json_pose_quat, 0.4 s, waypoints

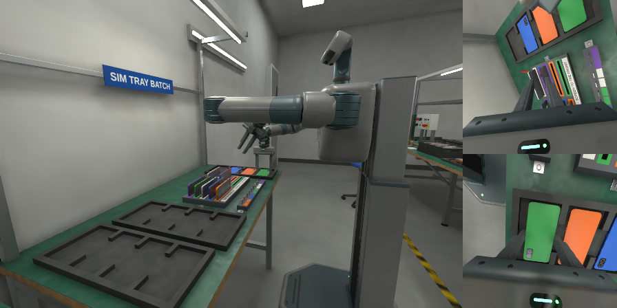R 441 -294 819, 0 0 -100, 100 1 0, 75. L 519 -86 1000, 56 -14 -82, -79 20 -58, 30. Base. Camera 152 997 1193, 37 -91 -19, -93 -37 -2
{"right": {"position": [0.441, -0.294, 0.819], "rotation": [0.001, -0.704, -0.710, 0.000], "gripper": 0.075}, "left": {"position": [0.519, -0.086, 1.000], "rotation": [0.187, -0.584, 0.753, -0.238], "gripper": 0.030}, "base": [0.000, 0.000, 0.000]}

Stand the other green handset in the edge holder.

{"right": {"position": [0.462, -0.268, 0.879], "rotation": [0.065, -0.720, -0.689, 0.050], "gripper": 0.064}, "left": {"position": [0.510, -0.123, 0.988], "rotation": [0.233, -0.566, 0.732, -0.299]}, "base": [0.000, -0.001, 0.000]}
